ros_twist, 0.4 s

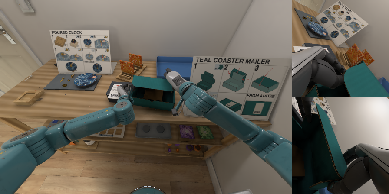R 573 -199 151, 69 -25 -68, 71 44 56, 54, tips 15 12 124, 21 81 125, 4 82 125. L 622 -8 111, 74 -63 -25, -60 -78 19, 1, tips 15 -38 124, 21 -53 126, 4 -55 125. Base. Camera 179 -11 485, 68 -10 -73, -14 -99 0

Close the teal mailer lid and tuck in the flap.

right_twist: {linear: {x: -0.002, y: -0.008, z: 0.001}, angular: {x: 0.00, y: 0.00, z: 0.00}}
right_gripper: {position: 0.053}
right_thumb: {thumb_x: 0.000, thumb_y: 0.000, thumb_z: 0.000}
right_index: {index_x: 0.000, index_y: 0.000, index_z: 0.000}
right_middle: {middle_x: 0.000, middle_y: 0.000, middle_z: 0.000}
left_twist: {linear: {x: 0.000, y: 0.000, z: 0.000}, angular: {x: 0.00, y: 0.00, z: 0.00}}
left_gripper: {position: 0.000}
left_thumb: {thumb_x: 0.000, thumb_y: 0.003, thumb_z: 0.001}
left_index: {index_x: 0.000, index_y: 0.000, index_z: 0.000}
left_middle: {middle_x: 0.000, middle_y: 0.000, middle_z: 0.000}
cmd_vel: {linear: {x: 0.000, y: 0.000}, angular: {z: 0.000}}
